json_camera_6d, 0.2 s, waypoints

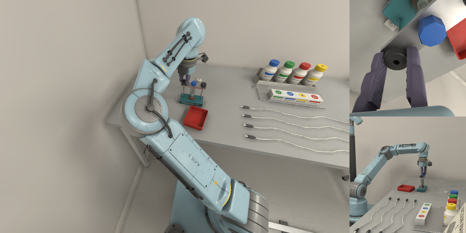R 53 -159 581, 1 61 79, 72 54 -42, 24. Camera 489, 0 -61 -79
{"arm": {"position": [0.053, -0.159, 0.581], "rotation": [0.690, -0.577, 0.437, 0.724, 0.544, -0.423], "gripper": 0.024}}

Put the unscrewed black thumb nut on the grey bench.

{"arm": {"position": [0.055, -0.161, 0.583], "rotation": [0.554, -0.663, 0.503, 0.832, 0.437, -0.341], "gripper": 0.016}}
